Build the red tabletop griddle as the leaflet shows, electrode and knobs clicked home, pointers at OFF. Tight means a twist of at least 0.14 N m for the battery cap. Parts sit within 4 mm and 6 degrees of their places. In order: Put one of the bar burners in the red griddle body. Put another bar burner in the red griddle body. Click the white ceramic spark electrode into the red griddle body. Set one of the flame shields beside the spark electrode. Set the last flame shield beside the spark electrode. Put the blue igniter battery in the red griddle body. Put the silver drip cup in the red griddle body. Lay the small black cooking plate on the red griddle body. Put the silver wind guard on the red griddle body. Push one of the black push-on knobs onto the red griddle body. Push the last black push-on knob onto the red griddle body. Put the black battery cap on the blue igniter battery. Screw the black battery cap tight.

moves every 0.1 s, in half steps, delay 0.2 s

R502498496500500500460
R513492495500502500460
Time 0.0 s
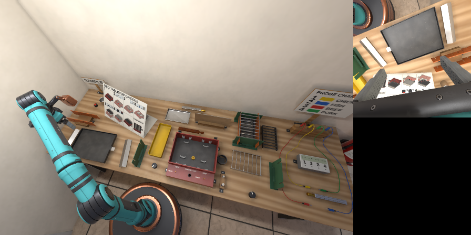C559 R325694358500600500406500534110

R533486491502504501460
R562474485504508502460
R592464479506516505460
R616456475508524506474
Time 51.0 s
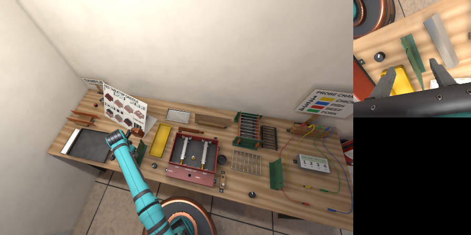C559 R410740330501600500406501534069

R415580498499466502500
R448576498501480503500
R475562497
R490538498501496503500
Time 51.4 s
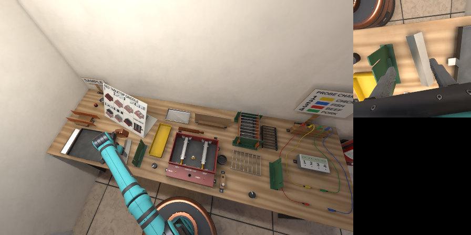C559 R391749329501600500400501509069

hold
hold
hold
hold
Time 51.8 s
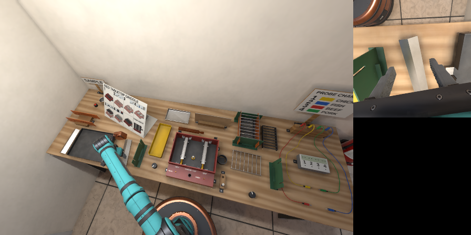C559 R387757329500600500400500505069

R501516503
R501536507
R503564512
R502580514
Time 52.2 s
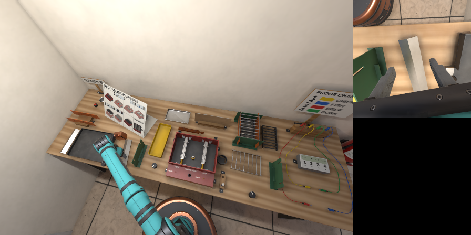C559 R387758329500600500400500505069

R503582512
R502572510
R502558505
R501540503
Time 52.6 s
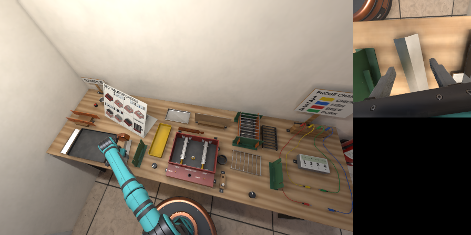C559 R387770332500600500400500505069

R502524501
hold
hold
hold
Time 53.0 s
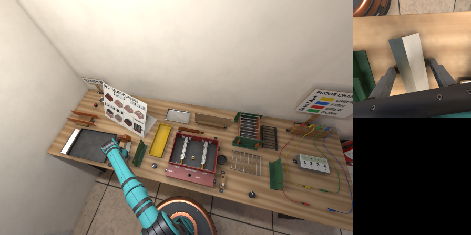C559 R388777333500600500400500505069

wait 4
R502496496
hold
hold
R501498498500500500460
R501498498500500500460
R501498498500500500460
R501498498500500500490
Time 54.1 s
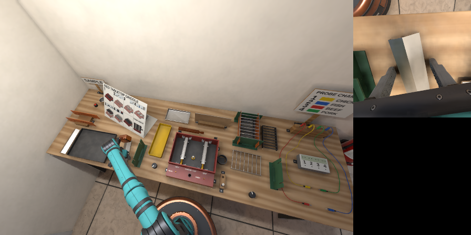C559 R388777333500600500400500505059

R501498498500500500490
R501498498500500500490
R501488498
R501470498
R504440497
R505410498
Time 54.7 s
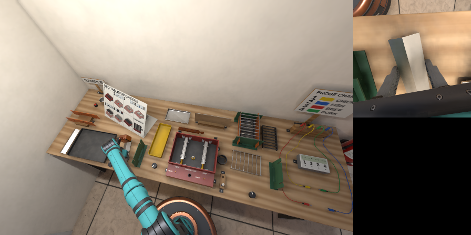C559 R388777333500600500400500505052

R512384497
R524366496500502500500
R542362495500504500500
R565366493
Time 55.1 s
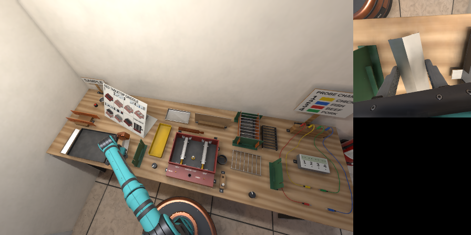C559 R388766333500600500400500505052

R592384492500506500500
R615408490
R634438487501506498500
R644464485501506498500
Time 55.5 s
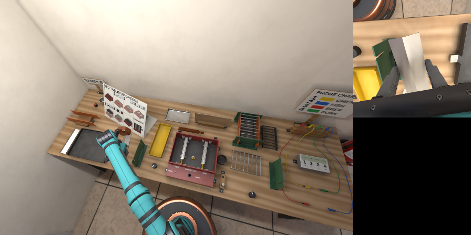C559 R398744332500600500400500507052

R650484486503506499500
R652498487503506499500
R654506488501506498500
R654510486501506498500
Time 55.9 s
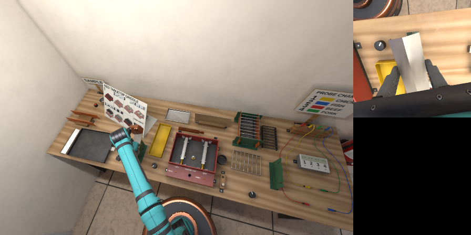C559 R420739331499600500401499511052

R654512486
R654512486501504498500
R654512486501506498500
R654512486501506498500
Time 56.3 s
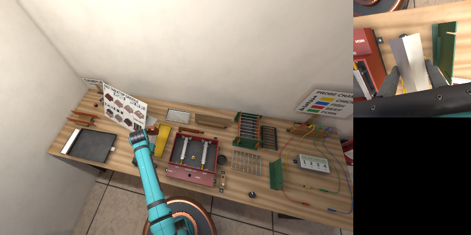C559 R443740329499600500401499514052

R654512488501506498500
R654512488502506496500
R655510489
R656512487502506496500
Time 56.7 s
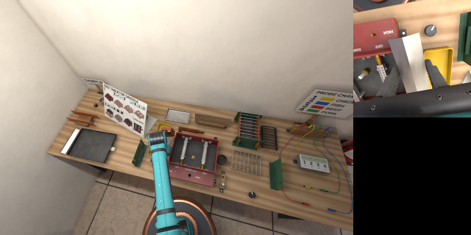C559 R467742328499600499401499517052

R656512487
R654512486501506498500
R654512488501506498500
R654512488501506498500
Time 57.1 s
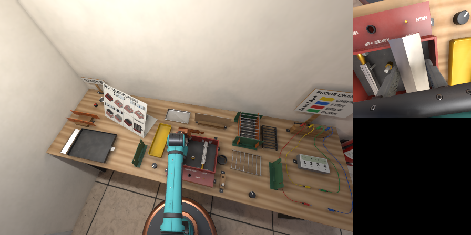C559 R491744326499600500402499519052

R646512489
R636510488
R613508489
R586506491
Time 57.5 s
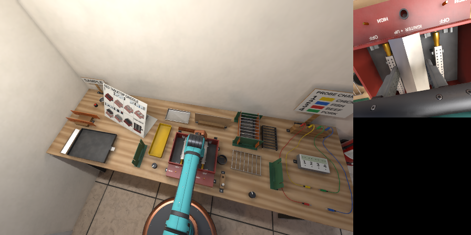C559 R514746325499600500403499522052

R555504495501502498500
hold
hold
R503498499501500498500
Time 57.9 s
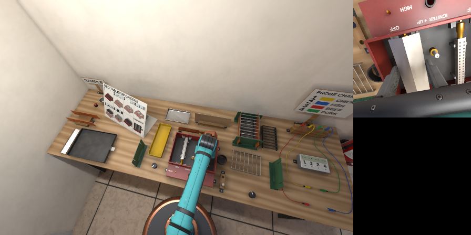C559 R527748323499600500403499523052

hold
R501496498
hold
R501506498
R498524499
R498542499
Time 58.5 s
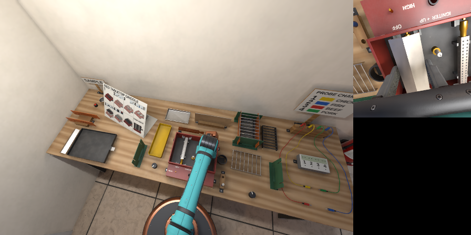C559 R528748323500600500403500523052

R498554499
R499554497
R499544497
R499534497
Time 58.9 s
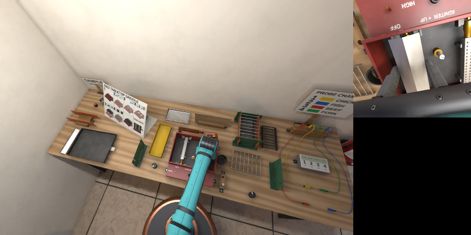C559 R528753324500600500403500523052

R499526497
R499520497
hold
R500506500
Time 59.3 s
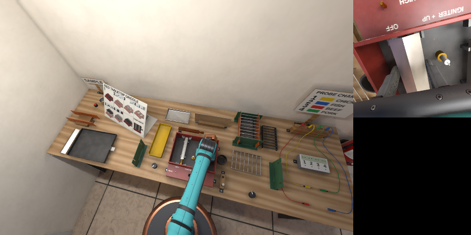C559 R528760323500600500403500523052

hold
hold
R501498498500500500518
hold
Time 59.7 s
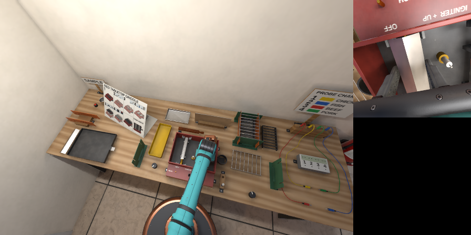C559 R528762324500600500403500523052

hold
hold
R498494499
R498480499
R498462499
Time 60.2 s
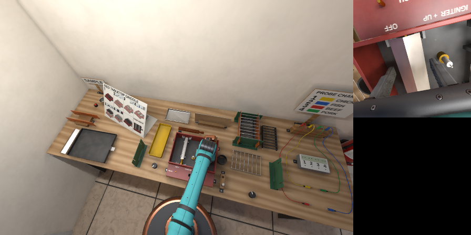C559 R528762323500600500403500523070

R499438497
R499420497
R499412497
R499412497
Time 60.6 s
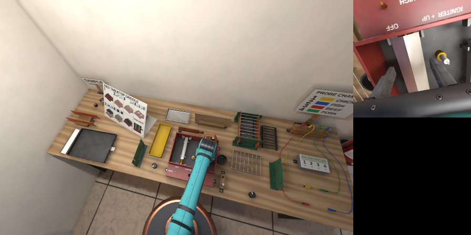C559 R528757324500600500403500523070

R499426497
R499444497
R499466497
hold
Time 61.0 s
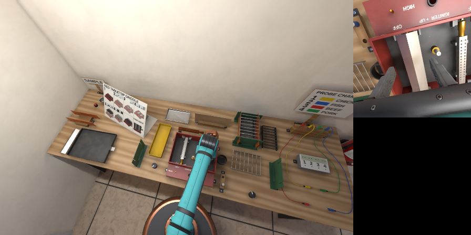C559 R528744323500600500403500523070

hold
hold
hold
hold
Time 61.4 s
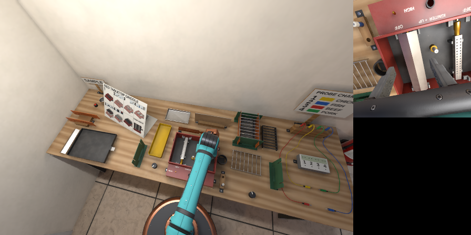C559 R528740323500600500403500523070

hold
R498498499
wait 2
B500502500
B499509500
B498519500
B497530500
B496540500
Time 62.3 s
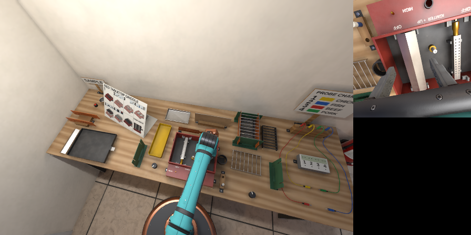C559 R526740324500600500403500523070

B495549500
B494557500
B494563500
B493568500
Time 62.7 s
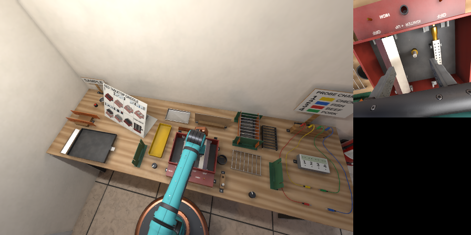C559 R509740328500600500403500523070

B493571500
B492573500
B493574500
B493572500
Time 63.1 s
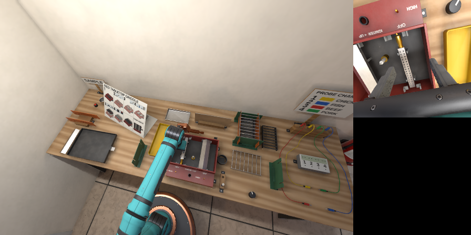C559 R482740335500600500403500523070

B493569500
B493564500
B494559500
B495552500
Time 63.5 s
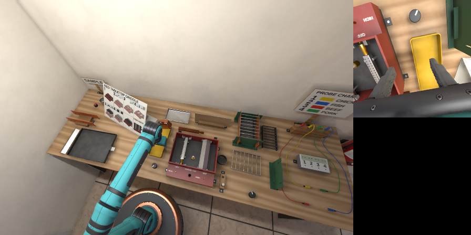C559 R454740342500600500403500523070

B496543500
B497533500
B498522500
B499512500
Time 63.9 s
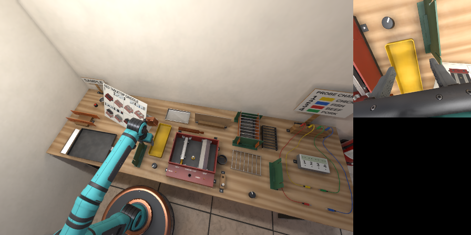C559 R435740347500600500403500523070

hold
hold
R496498498
R478500499
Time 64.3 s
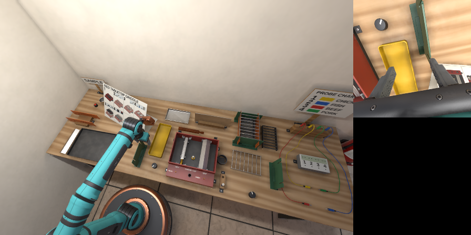C559 R431740348500600500403500523070

R453502500
R418506501
R388510503
R365512505
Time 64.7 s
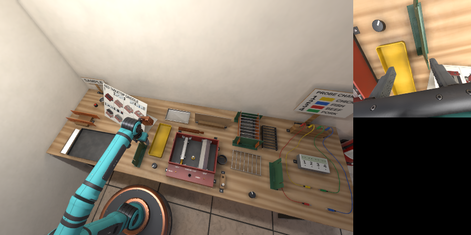C559 R427741348500600500403500523070

R353514507
R346514508
R344514507
R344514507
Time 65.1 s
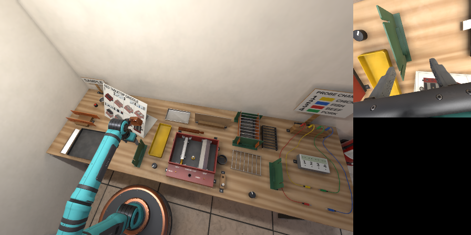C559 R407743349501600500403501523070

R344514507
R343516506
R343516506
R343516506
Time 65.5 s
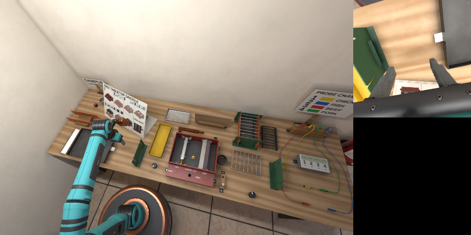C559 R383745350501600500403501523070

R343514506
R344514507
R344514509
R342514508
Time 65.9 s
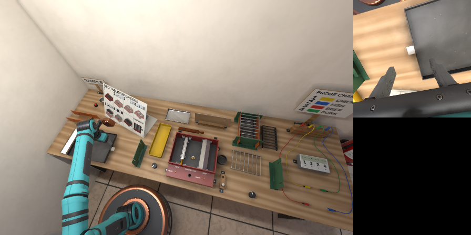C559 R359748351501600500403501523070

R342514508
R343516506499502502500
R344516507
R344516507
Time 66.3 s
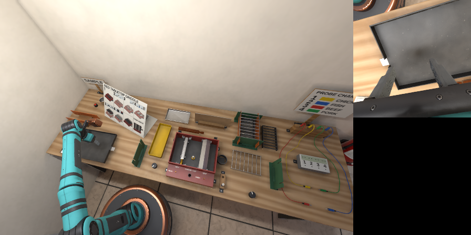C559 R336750353501600500403501523070

R344514507
R344514507
R343514506
R343514506
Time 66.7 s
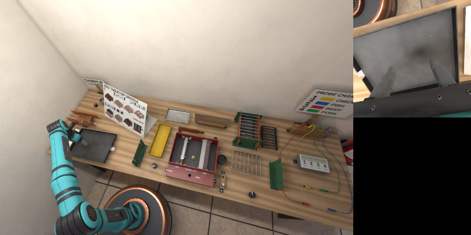C559 R315753354501600500403501524070

R344514507
R355514507
R371512506
R401510504
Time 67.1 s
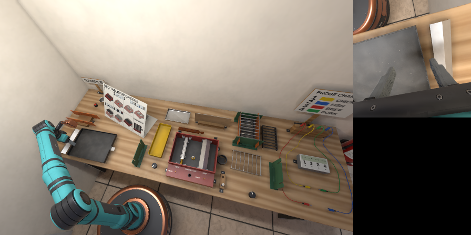C559 R288755355501600500403501524070

R430506503
R460502501
hold
hold
